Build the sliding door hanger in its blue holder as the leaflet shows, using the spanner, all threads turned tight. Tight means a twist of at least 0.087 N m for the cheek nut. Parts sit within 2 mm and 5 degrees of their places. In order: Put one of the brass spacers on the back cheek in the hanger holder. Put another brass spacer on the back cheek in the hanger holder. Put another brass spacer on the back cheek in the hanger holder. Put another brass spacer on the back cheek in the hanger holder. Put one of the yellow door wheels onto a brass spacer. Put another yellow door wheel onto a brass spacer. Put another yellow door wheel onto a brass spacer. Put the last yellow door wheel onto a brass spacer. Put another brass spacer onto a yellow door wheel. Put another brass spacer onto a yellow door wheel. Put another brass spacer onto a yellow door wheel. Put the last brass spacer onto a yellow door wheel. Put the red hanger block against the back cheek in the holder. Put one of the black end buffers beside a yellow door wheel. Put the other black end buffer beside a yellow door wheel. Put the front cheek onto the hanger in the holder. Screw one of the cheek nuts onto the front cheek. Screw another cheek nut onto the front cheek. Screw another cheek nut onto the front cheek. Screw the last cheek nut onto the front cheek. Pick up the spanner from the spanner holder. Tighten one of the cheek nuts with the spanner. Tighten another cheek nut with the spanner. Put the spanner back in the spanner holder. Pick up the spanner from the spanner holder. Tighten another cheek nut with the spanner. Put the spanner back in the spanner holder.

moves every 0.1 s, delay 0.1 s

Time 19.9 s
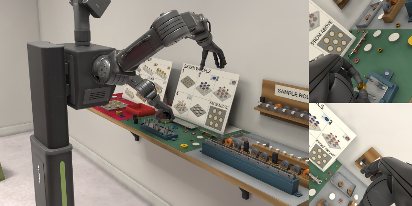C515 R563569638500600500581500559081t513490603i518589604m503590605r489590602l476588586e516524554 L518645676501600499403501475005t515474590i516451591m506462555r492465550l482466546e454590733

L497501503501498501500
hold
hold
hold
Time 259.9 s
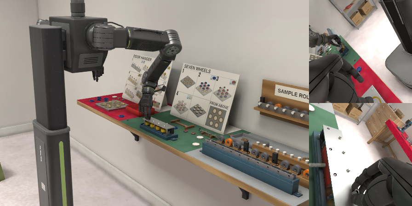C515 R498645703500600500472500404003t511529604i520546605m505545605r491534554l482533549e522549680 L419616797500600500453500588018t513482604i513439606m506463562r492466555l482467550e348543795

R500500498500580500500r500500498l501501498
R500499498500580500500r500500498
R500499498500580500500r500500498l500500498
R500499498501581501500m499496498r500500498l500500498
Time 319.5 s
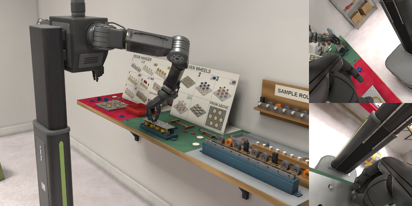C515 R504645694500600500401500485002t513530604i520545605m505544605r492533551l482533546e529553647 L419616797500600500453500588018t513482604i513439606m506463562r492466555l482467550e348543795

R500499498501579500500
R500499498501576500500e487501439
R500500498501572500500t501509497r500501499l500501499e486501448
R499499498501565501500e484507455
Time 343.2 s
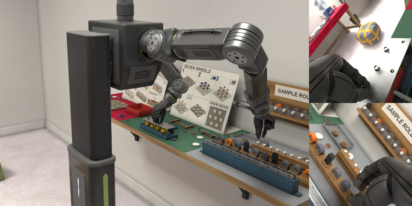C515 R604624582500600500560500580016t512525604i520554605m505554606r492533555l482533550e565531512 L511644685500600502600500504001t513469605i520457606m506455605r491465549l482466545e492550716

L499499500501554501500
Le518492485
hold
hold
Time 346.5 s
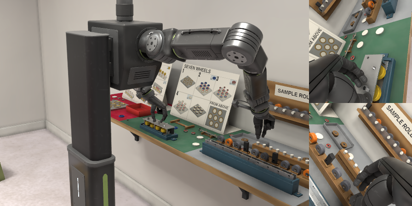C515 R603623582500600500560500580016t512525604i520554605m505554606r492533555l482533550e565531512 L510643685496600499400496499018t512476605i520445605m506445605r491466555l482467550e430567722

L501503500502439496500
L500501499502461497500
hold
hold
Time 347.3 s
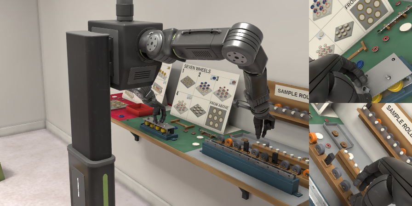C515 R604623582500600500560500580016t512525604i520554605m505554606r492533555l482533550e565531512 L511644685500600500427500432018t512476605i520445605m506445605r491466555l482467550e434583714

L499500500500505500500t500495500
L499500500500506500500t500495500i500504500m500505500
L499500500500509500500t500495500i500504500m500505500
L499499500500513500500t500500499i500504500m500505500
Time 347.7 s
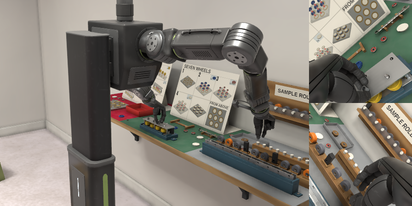C515 R604623582500600500560500580016t512525604i520554605m505554606r492533555l482533550e565531512 L511644685500600500424500435009t512471605i520449605m506451605r491466555l482467550e434583715

L499499501500521500500t500501500i500504500m500505500
L499500500500531500500i500505500m500501499
L499500500500544500500i500505500m500500499e489468514
L499500500500555500500t500497499i499501499m500502499
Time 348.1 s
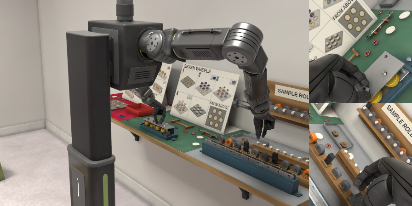C515 R604623582500600500560500580016t512525604i520554605m505554606r492533555l482533550e565531512 L511644685500600500411500454006t512472605i520454606m506454605r491466555l482467550e431579716

L499499500499559500500t501492498i499501499m499505499r500500499l500500499
L498499500499559500500t501488496i499503498m499507498r500500497l501500498
L499498499498558499500i499505498
L499498499498556498500i499506498l501500498e530463519
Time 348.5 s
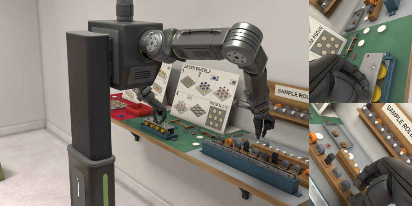C515 R604623582500600500560500580016t512525604i520554605m505554606r492533555l482533550e565531512 L511645685498600501401498513002t513469604i520454605m505455605r491466554l482467549e430568721

L500498499498553498500t500492497m500506497r500500498l501500498
L500498501500550498500r500500498e543466516
L500498502501551499500t501490497i499503499m500505498r500500498l500500498
L500498501501555499500
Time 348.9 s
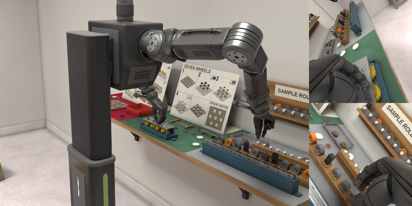C515 R604623582500600500560500580016t512525604i520554605m505554606r492533555l482533550e565531512 L511645685500600500424500565001t512470604i520456605m505456605r492467551l483467546e440557727

L500498499499563500500r500500498l500500498
L500498499498570500500t500492498i498506498m500506497r500499498
L500498498497576500500
L499498499498578500500e558508493
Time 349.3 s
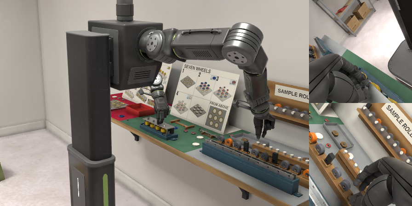C515 R604623582500600500560500580016t512525604i520554605m505554606r492533555l482533550e565531512 L511645685499600502478498598001t513469604i520454605m505456605r492466549l482467544e450557727

L499498499499579500500e565502490
L498498500499578500500r500499499l500499499e568495487
L499499500500578500500e568487484
L499499500500577500500e568482480
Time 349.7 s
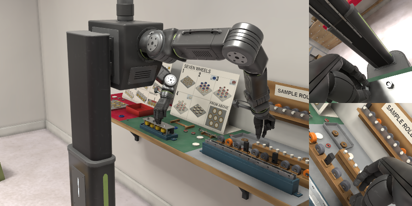C515 R604624582500600500560500580016t512525604i520554605m505554606r492533555l482533550e565531512 L511645685501600500557500582002t513470605i520455605m505457605r492465548l482467544e468559725

L499499500501578500500t499490496r500499499l500499499e569475475
L499499500501579500500e566471471
L499499500501580500500e561470468
L499499501501580500500
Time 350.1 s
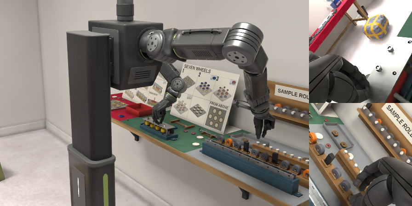C515 R604623582500600500560500580016t512525604i520554605m505554606r492533555l482533550e565531512 L511645685501600499599499515001t513470604i520455605m505457605r492464547l482465543e488552718

L499498500501565500500e538480474
L499498500501543500500
hold
hold
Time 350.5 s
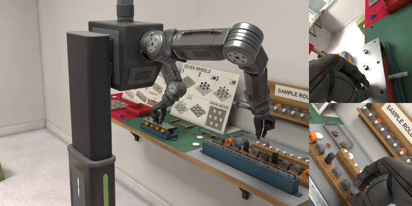C515 R604624581500600500560500580016t512525604i520554605m505554606r492533555l482533550e565531512 L511645685500600500588500453001t513470604i520455605m505457605r492464547l482465543e501546710

Lt498492498i499504498m500504498
Lt498494498m500503498
Ll500500501
hold
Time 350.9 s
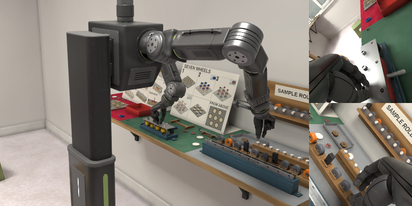C515 R604623582500600500560500580016t512525604i520554605m505554606r492533555l482533550e565531512 L511645685500600500586500449002t512470604i520454605m505456605r492464547l482465543e502545709

Lr500500501
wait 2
L498498500500499500500t499496499i500502499m500503499
L498498500500496500500t500499500i500501500m500501500
L498497500500492500500t500501500i500499500m500499500
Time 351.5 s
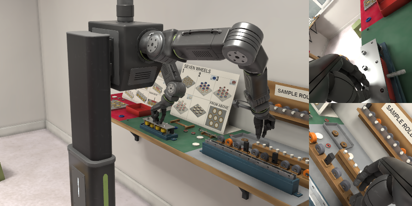C515 R604624582500600500560500580016t512525604i520554605m505554606r492533555l482533550e565531512 L511645685500600500586500449003t512470604i520454605m505456605r492464548l482465544e502545709

L498496501500487500500t500501500i500499500
L498494501500477500500t500502500i499498500m500498500
L499492501500466500500t500502500i500497500m500497500
L499492500500452500500t500505500i500494500m500491500r500501501l500500501
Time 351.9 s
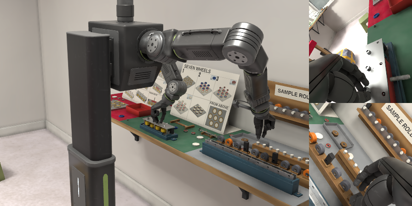C515 R604624582500600500560500580016t512525604i520554605m505554606r492533555l482533550e565531512 L511643685500600500593500463007t512473605i520452605m505454606r492464548l482465544e500545710

L499492500500440500500t500504500i500494500r500501504e469505521
L499495500500432500500t501502500l501502503e463505523
L499497500500428500500l501502503e459506523
L499499500499427500500r500500502l500501502
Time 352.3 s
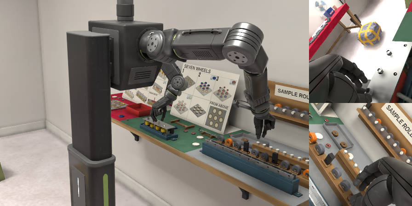C515 R604623582500600500560500580016t512525604i520554605m505554606r492533555l482533550e565531512 L511641685500600500597500523018t512476605i520446605m505446605r492465552l482467546e492546716

L499499500499426500500l500500501e437518525
L499499501499426500500r500500502l500500501
L499499501500426499500l501501502
L498499502500426499500l500500501
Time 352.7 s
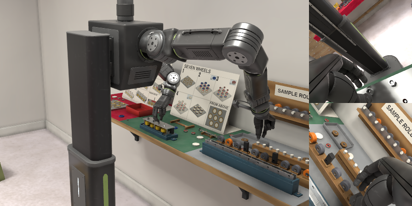C515 R604624582500600500560500580016t512525604i520554605m505554606r492533555l482533550e565531512 L511641685500600501554500584018t513476605i520446605m505446606r492465554l482467548e476550724

L499500501500426499500r500501501l500500502
L498501500499425499500
L499501500499426499500e441502502
L499502500499431499500e447507498
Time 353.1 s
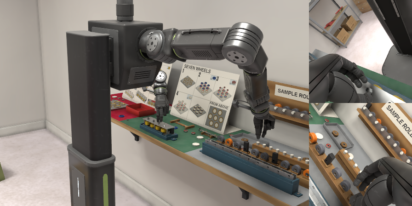C515 R604623582500600500560500580016t512525604i520554605m505554606r492533555l482533550e565531512 L511641685499600502479498598018t513476605i520446605m505446606r492466555l482467550e457552728

L499503498499437498500e451516494
L499503496498442498500e450526489
L499504496498442498500e450537483
L500504498499442497500
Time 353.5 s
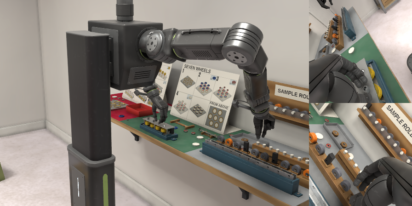C515 R603623582500600500560500580016t512525604i520554605m505554606r492533555l482533550e565531512 L511643685498600501423498564018t513476605i520446605m505446606r492466555l482467550e442555727

L500503501500454497500
hold
L501499502501486497500
hold
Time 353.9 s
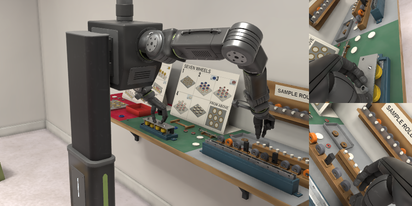C515 R603623582500600500560500580016t512525604i520554605m505554606r492533555l482533550e565531512 L511644685499600499403499524018t513476605i520446605m505446606r492466555l482467550e430565723

hold
hold
hold
L499500500500502500500t500497500i500502500m500503500
L499500500500503500500t500494500i500505500m500506500
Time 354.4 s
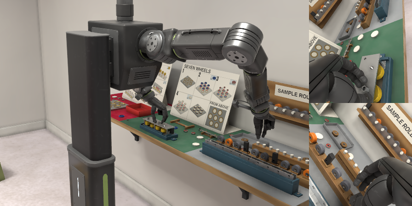C515 R604623582500600500560500580016t512525604i520554605m505554606r492533555l482533550e565531512 L511644685500600500402500521018t513476605i520446605m505446606r492466555l482467550e429566722

L499500500500505500500i500505500
L499500500500506500500t500495500i500505500m500506500
L499500500500509500500t500495500i500505500m500506500
L500499499500513500500t500495500i500506500m500506500
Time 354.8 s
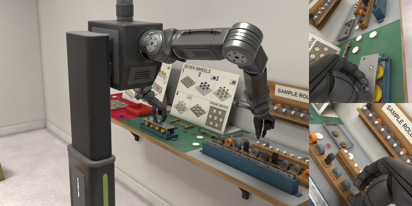C515 R604623582500600500560500580016t512525604i520554605m505554606r492533555l482533550e565531512 L511644685500600500403500525007t513471605i520451606m505452606r492466555l482467550e430565722

L499500499500521500500t500497499i500502499m500502499
L499500499500531500500t500492497i499503498m500503497r500500499l500500499
L499500499500540500500t501487495i499503498m500504496r500500497l501500498
L499500500500547500500t501492497i499502499m500503498
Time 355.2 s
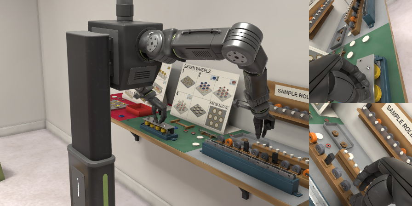C515 R603623582500600500560500580016t512525604i520554605m505554606r492533555l482533550e565531512 L511644685500600500410500543003t513470605i520454605m505454606r492466555l482467550e433562724

L500499500500553500500t501492497m500504498l501500498
L500498499500559499500t501491497i499503499m499505498r500500498l501500498
L500498498499566499500t500491497i499505498r500500498e543506501
L500498498498572499500r500500498l500500498
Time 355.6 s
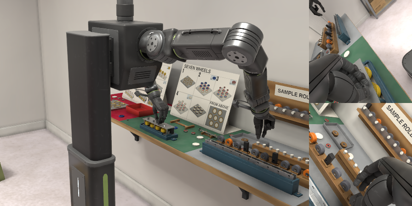C515 R604623582500600500560500580016t512525604i520554605m505554606r492533555l482533550e565531512 L511645686499600502443498582002t514468604i520452605m505454605r492466552l483467547e443558727

L499499498498576500500r500500498l500500498
L499499499498577500500t499491497r500500498e561507493
L499499499499578501500
L499499499500578501500e571490487
